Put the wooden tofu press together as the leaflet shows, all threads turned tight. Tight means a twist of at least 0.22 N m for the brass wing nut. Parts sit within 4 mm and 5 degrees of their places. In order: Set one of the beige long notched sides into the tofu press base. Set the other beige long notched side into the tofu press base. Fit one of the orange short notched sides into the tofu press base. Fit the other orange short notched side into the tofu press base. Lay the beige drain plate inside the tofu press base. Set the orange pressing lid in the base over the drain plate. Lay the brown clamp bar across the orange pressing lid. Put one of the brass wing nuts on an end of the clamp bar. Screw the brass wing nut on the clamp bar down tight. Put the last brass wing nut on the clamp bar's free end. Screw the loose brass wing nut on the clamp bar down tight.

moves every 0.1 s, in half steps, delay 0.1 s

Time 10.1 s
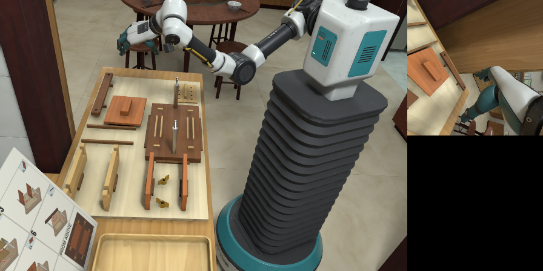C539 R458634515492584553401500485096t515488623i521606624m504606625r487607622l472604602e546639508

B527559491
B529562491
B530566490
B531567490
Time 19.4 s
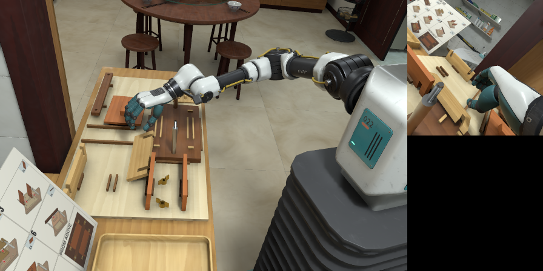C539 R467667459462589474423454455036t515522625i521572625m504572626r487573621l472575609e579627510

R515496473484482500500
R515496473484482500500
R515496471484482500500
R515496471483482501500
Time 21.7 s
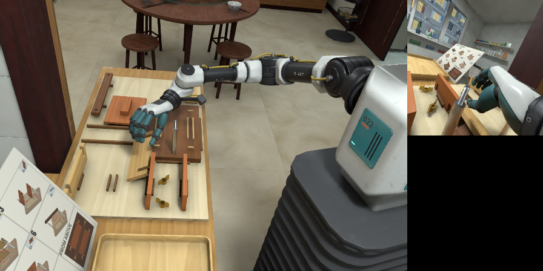C539 R475667442478572434443436449036t515522625i521572625m504572626r487573621l472575609e574633505

R513556488
R509554489
R505548488502504501500
R499538492502506501500
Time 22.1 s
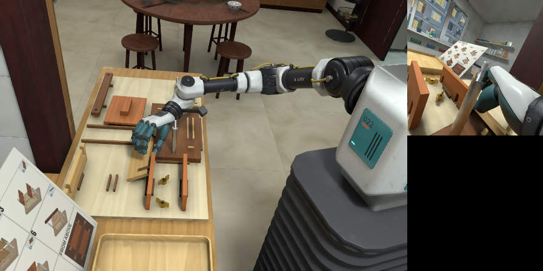C539 R477678440478572434443436449036t515522625i521572625m504572626r487573621l472575609e575640502

R497522495504508501500
R493508496504508501500
R490502497504510501500
R490500497503510500500
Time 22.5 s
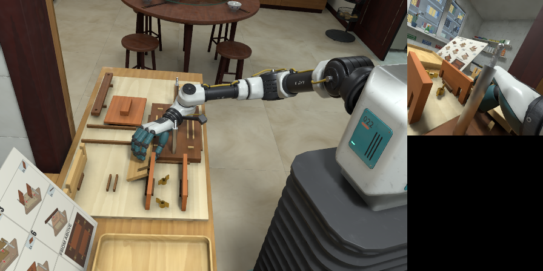C539 R475682440473573437440436451036t515522625i521572625m504572626r487573621l472575609e577644499

R490500497504508498500
R490498497503506497500
R489492498501504496500
R489486498501502493500
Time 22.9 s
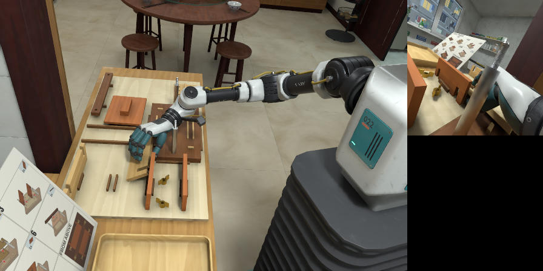C539 R474683440472575440437438453036t515522625i521572625m504572626r487573621l472575609e577646499

R487480497503502487500
R483480496504504483500t500499499
R481480494508508478500
R481482494512512476500
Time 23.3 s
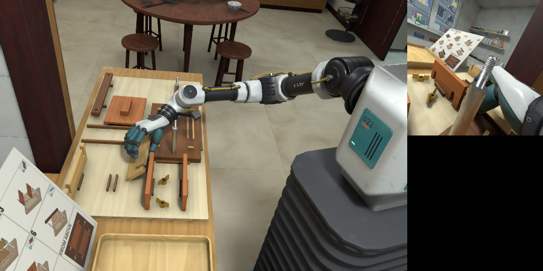C539 R470679440479579443429447453037t515521624i521572625m504572626r487573621l472575609e574647496

R481484494517516475500
R483488496518520476500t500501501
R483490498520520477500
R484492500521520479500
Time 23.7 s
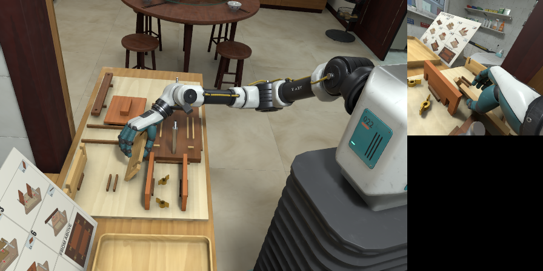C539 R467678440487588454417465457037t515521625i521572625m504572626r487573621l472575609e571652490

R484494500521520481500
R487496500521520484500
R490498499523520485500
R492498501525520487500
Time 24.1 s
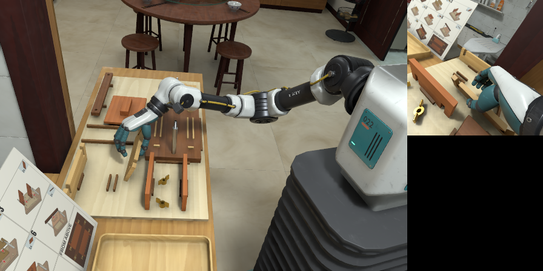C539 R464678441493595468408481465036t515521625i521572625m504572626r487573621l472575609e566657480

R494500500528520489500
R497500503529520491500
R500502503529518494500
R499502504529518494500
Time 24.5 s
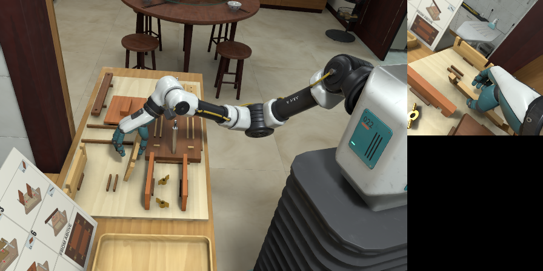C539 R463679442496599487403493476036t515521625i521572625m504572626r487573621l472575609e562662468

R500502503530516496500
R500502503531516500500
R500502503533516502500
R500502503533516502500
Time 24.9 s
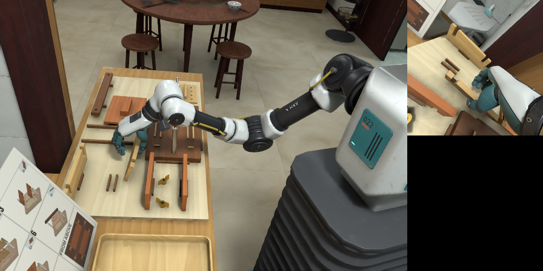C539 R463680444497600507401498487036t515521625i521572625m504572626r487573621l472575609e560666454

R500500503531512503500
R502502504532510506500
R503500503533510507500
R503500503533508507500
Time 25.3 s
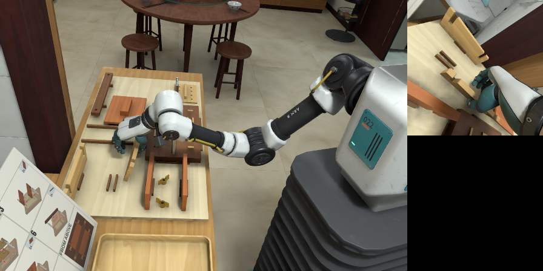C539 R462680446495596528400497494036t515521625i521572625m504572626r487573621l472575609e560668443

R502500501535506509500
R503502503535504512500
R504502501531502510500
R504502501523502507500
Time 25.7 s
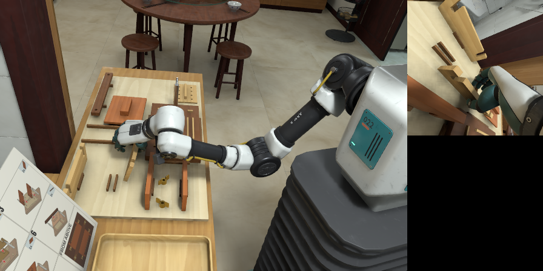C539 R462681447491587549400491496036t515521625i521572625m504572626r487573621l472575609e563670435

R502498501513502503500
hold
R501496498
hold
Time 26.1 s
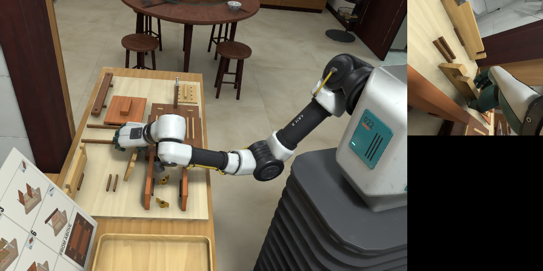C539 R462681447490584554401490497036t515521625i521572625m504572626r487573621l472575609e564670433

hold
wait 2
R504494498
hold
hold
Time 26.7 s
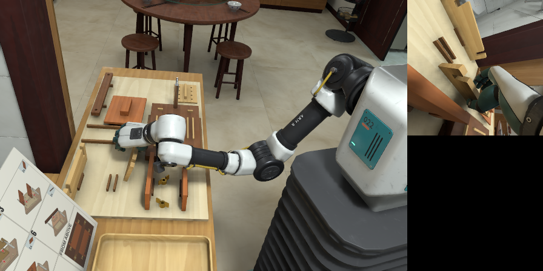C539 R462681447490584554401490497036t515521625i521572625m504572626r487573621l472575609e564670433

hold
R501496498500504503500t500506500i500495500m500494500r500496500l500494500
R498496499500510506500
Rt500507500i500495500m500494500r500496500l500494500
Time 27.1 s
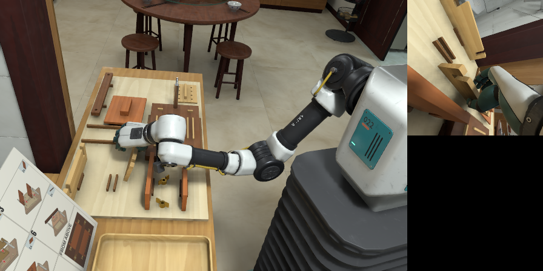C539 R462681447490583554401489499028t515525625i521568625m504568626r487570621l472570609e564670432

Rt500506500i500495500m500494500r500496500l500495500
Rt500505500i500495500m500494500r500496500l500495500
Rt500505500i500495500m500494500r500496500l500495500
Rt500506500i500495500m500494500r500496500l500495500
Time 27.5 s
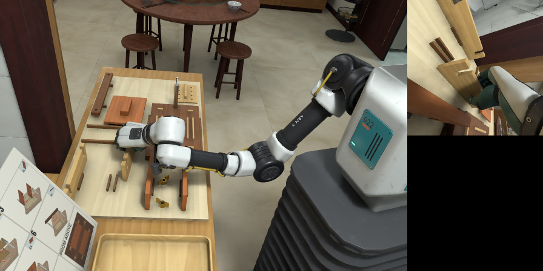C539 R462681447490583554401488501017t515531625i521563625m504562626r487566621l472565609e564670432

Rt500506500i500495500m500494500r500496500l500495500
Rt500506500i500495500m500497500r500496500l500496500
Rt500501499i500495500m500499499r500496500l501496500
Rt500503499i500498500m500497499r500494500l501494500
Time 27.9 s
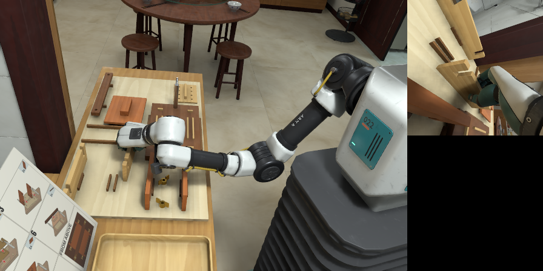C539 R462681447490583554401488501010t515534626i521558626m504559627r487561621l472559609e564670432

Rt500509497i500497499m500495498r500490500l500494500
Rt501513496r500492500
R503494500r501499500
R503476500t500511497i499496498r501499500
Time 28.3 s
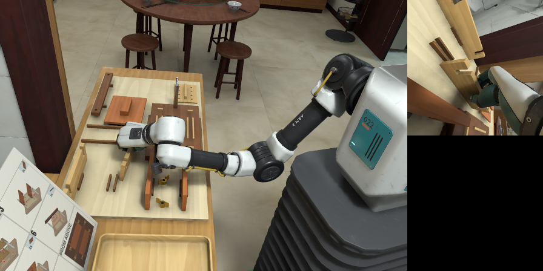C539 R462681447490583554401488501008t516534625i521558626m504556626r487554622l472553609e564670432

R506456505i499495498
R518442526500500503500t499510497r500498499
R532446551498498506500r500498499
R544462577498498509500
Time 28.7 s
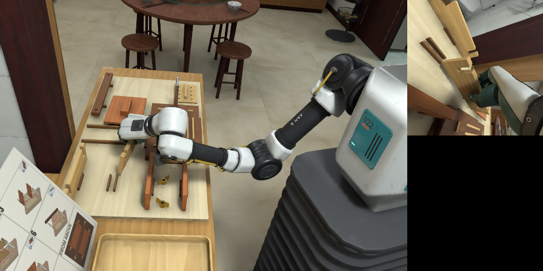C539 R464673450489583554401487501008t516535625i521559626m504557626r488555622l472553609e563670434

R551476588499496510500
R552486592499496510500
R552486590499496510500
R549486584499498510500
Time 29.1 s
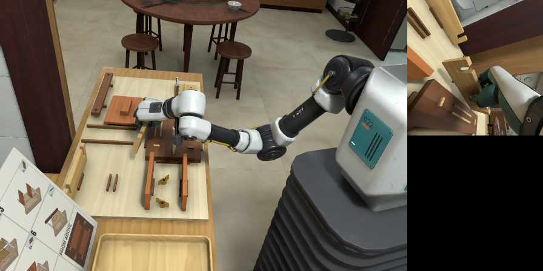C539 R473669468482583553402480498008t516535625i521559626m504557626r487555622l472553609e571671456

R544488575499496507500t498510497i500494498m501498499
R534496558499496507500
R524506539
R514512520
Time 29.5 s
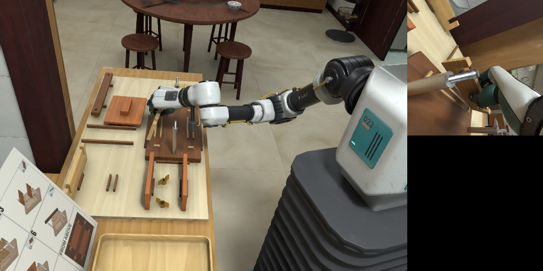C539 R481669483476582552403475496008t516535625i521559626m504557626r487555622l472553609e585656492

hold
hold
hold
hold
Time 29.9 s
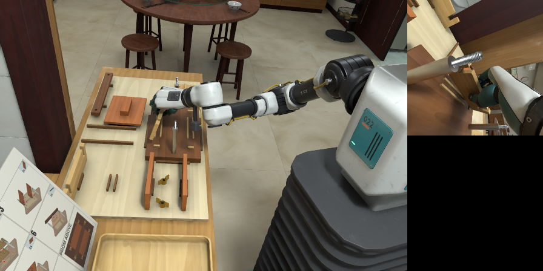C539 R481670484476582552403475496008t516535625i521559626m504557626r487555622l472553609e586654495

hold
hold
hold
R498498499t497509497r500498499
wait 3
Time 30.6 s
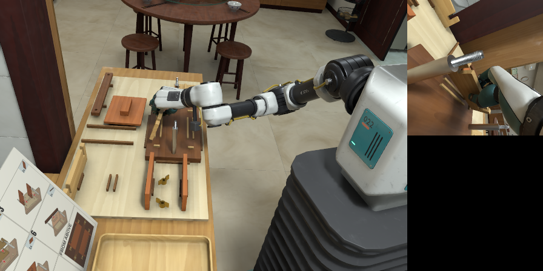C539 R481670484476582552403475496008t515535625i521558625m504557626r487555622l472553609e586654494

R504496498501486498500m500499500
R504498498504474495500
R505504497504476495500
R503514497
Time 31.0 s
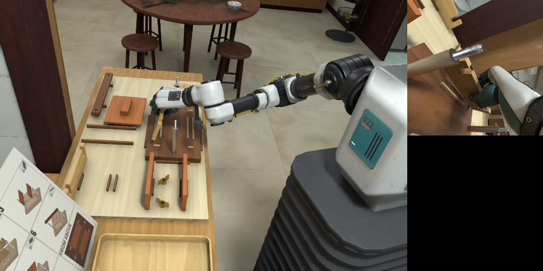C539 R482670484472582551404477485008t515535625i521558625m504557626r487555622l472553609e588642505

R502514494
R500510494
R502504494
R504504498500500497500
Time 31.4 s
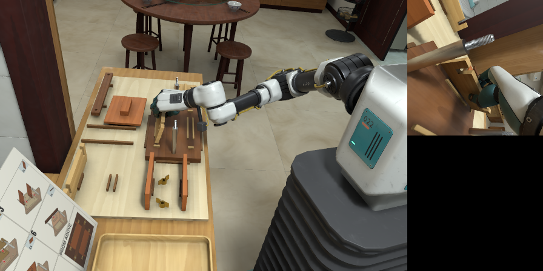C539 R482673484472582550404477483008t515535625i521558625m504557626r487555622l472553609e589644503

R504500498500500494500
R500498500500500487500
R492498501500500476500
R483498501500500466500
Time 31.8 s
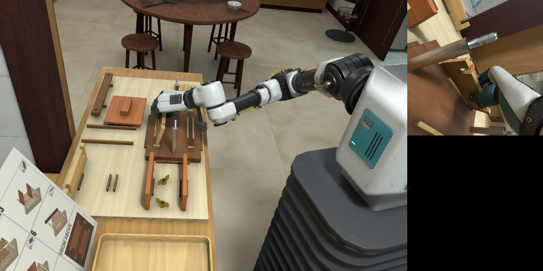C539 R483674484476583550403483483008t515535625i521559626m504557626r487554622l472553609e586645502

R480498502499498467500
R483498501501498474500
R492500501
R498502496504500495500
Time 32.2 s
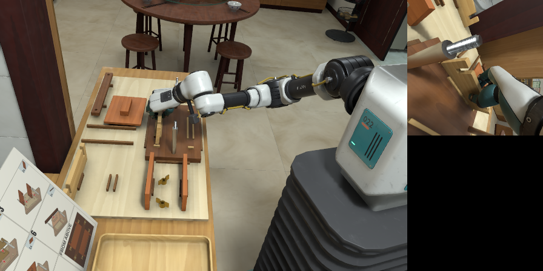C539 R480674485493587550402502482008t515535625i521559626m504557626r487555622l472553609e578651494

R502504494506500500500t499509498m500498499
R501502493
R501500493503500500500
R501498496
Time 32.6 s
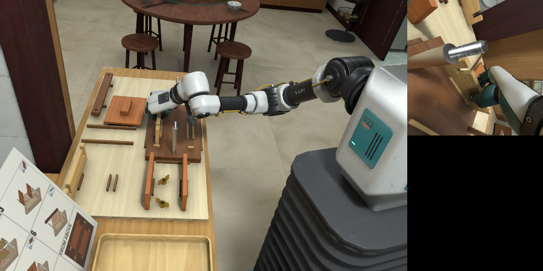C539 R480675484494585552402504482008t515535625i521559626m504557626r487555622l472553609e578654491

hold
hold
Rt500505499i500497499m500499500r500499500
Rt500499500i500499500m500499500r500499500
Rt500498500i500502500m500502500r500502500l500502500
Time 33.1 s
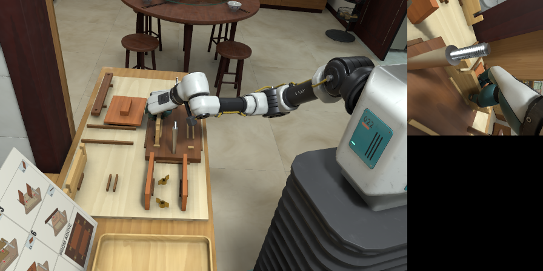C539 R480675484494585552402504482009t515534625i521559626m504557626r487555622l472553609e578655490

Rt500496500i500504500m500505500r500505500l500505500
Rt500493499i500508499m500508499r500509499l500511500
R501498498t500495499r500509500
Rt500498499i500502500m500503499l500508500
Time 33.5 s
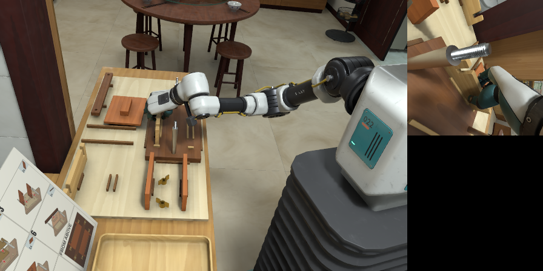C539 R480676484494585552402504482022t515528625i521565625m504564625r487562621l472562609e578655490

Rl500505500
R500482497t500501500
R500458497t500501500i500499500
R493430489497500500500t500495500i500505500m500506500r500506500l500506500
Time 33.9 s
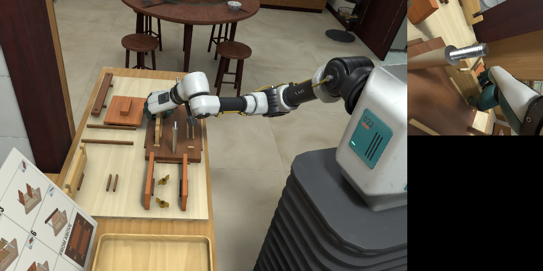C539 R480673484494585552402504482021t515529624i521565625m504565625r487565622l472567609e577653492

R481414476489502501500
R464426456477504499500i500505500
R447460436469504497500
R436490421461504496500
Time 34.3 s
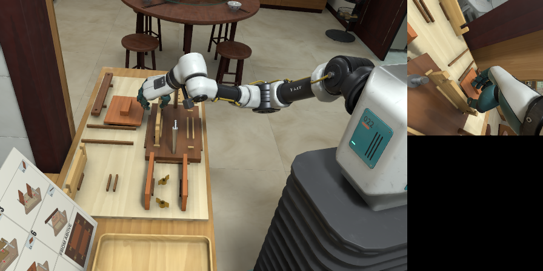C539 R474660477495591540401502484032t515524624i521570625m504570625r487571622l472572609e565653485

R431502417459504496500
R434502420459506496500
R434504420459506499500
R436504421459506499500
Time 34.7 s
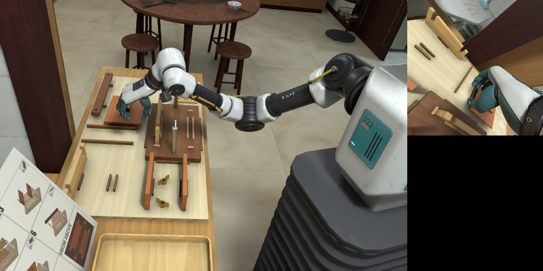C539 R460662460499599514401501487032t515524624i521570625m504571625r487571622l472573609e551655467

R436504421459504499500
R437504423459504499500
R437504423459506499500
R437506423459506499500
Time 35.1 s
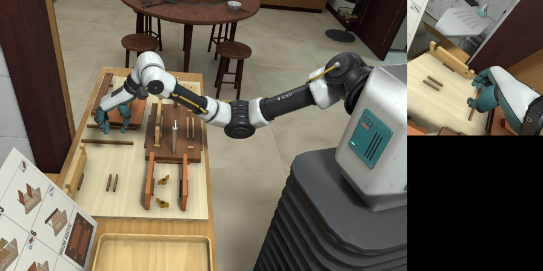C539 R449663446501599489401500489032t515524624i521570625m504571625r487571622l472573609e544652458

R436506421459506499500
R436506421460506497500
R437506423460506497500
R444506431464506498500
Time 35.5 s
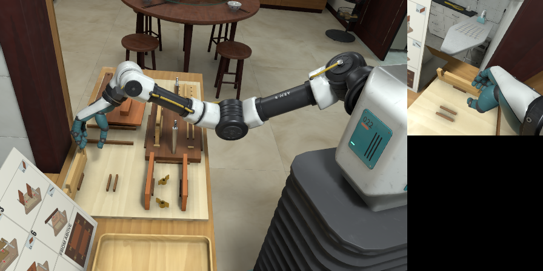C539 R434665427503591459400500494032t515524624i521570625m504571625r487571622l472573609e534643446

R456506447472504499500
R473500467480504502500
R490498487
hold
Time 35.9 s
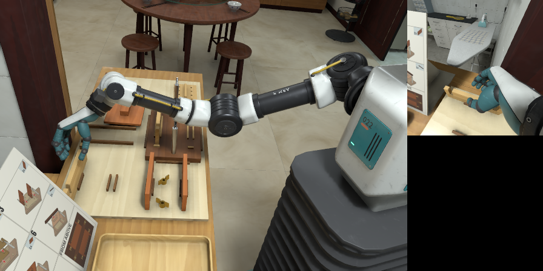C539 R427666419502584446400500496032t515524624i521570625m504571625r487571622l472573609e530638442

hold
R504496498500500500500
R504500498
R504516498
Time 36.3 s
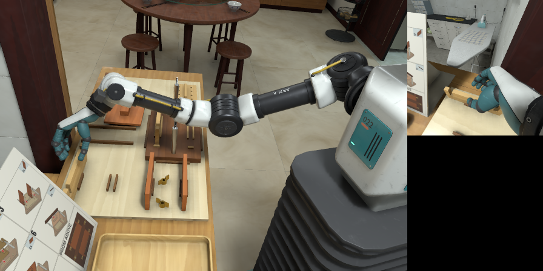C539 R427666419502584445400500496032t515524624i521570625m504571625r487571622l472573609e530638442

R504538501
R504554501
R504556501t500505500i500495500m500495500r500494500l501494500
R504548498
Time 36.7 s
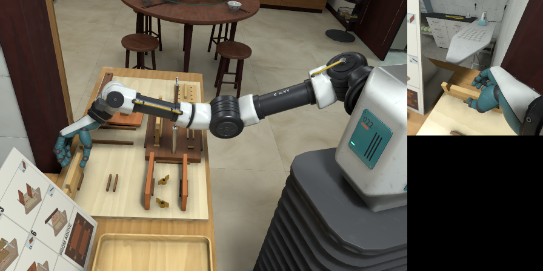C539 R427676419502584445400500496031t515524624i521570625m504570625r487570622l472572609e531639441

R504536498t500505500i500495500
R504518498i500499500m499500500
R504506498t501506498i500497499m500499499
Rt500501500i500499500m500499500
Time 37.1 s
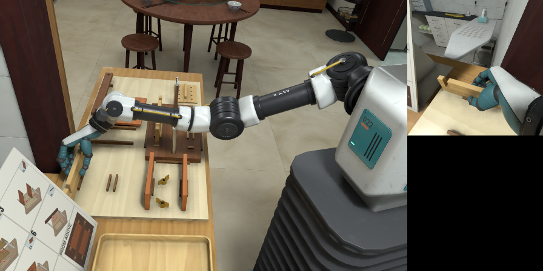C539 R428681419502584445400500496022t515529624i521565625m504566625r487565622l473567609e531639441

Rt500504499i500497499r500495500l500495500
Rt499501501i500497501m500496501r500494500l500496500
Ri500496500m500496500r500494500l500496500
Rt500502501m500495500r500494500l500496500
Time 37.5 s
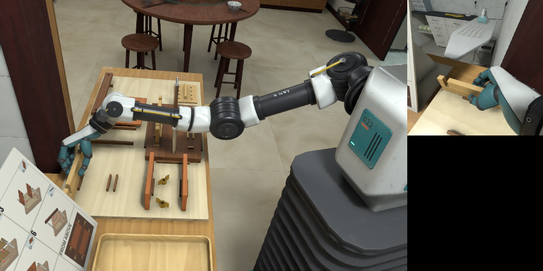C539 R428681419502584445400500496016t515533624i521562625m504564625r487561622l473563609e531639441

Rt500503500i500495500m500495500r500494500l500496500
Rt500504500m500495500r500498499l500496500
Rt500500499i500495500m500495500l500496500
Ri500499500m500495500r501500499l500496500
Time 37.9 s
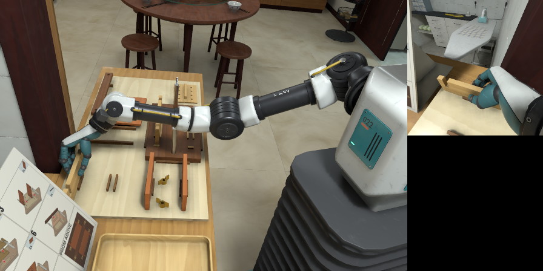C539 R427681419502584445400500496010t515533625i521558626m504558626r487557622l473558609e531639441

Rt501505498i500497499m500499499r501499500l500496500
Rt501511498i500497499
R506492500l501500500
R508470507t501509498i500497499m500499499r500498499l500499500
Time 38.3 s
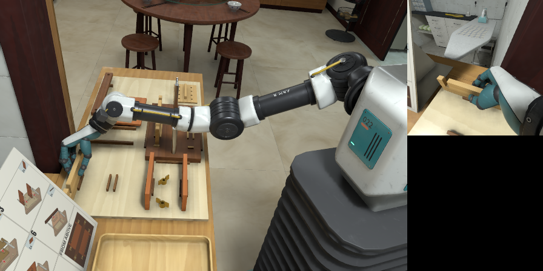C539 R427681419502584445400500496009t515534624i521557626m504558625r488557622l472556609e531639441

R510444516m500498499
R520418541500500506500
R529410564499500507500i499495498
R536406578499500507500
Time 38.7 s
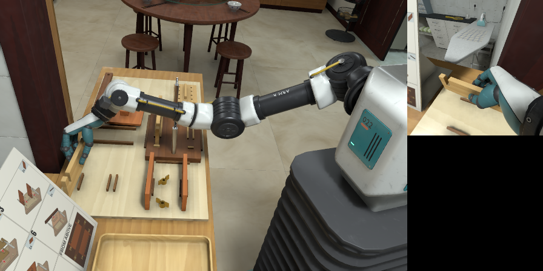C539 R430669426500584446400497496009t516535624i521558626m504558625r488556621l472555609e534643448

R534406580499500507500
R534406580499500507500
R533406578499498507500
R533406578498498509500t499507498l500499500
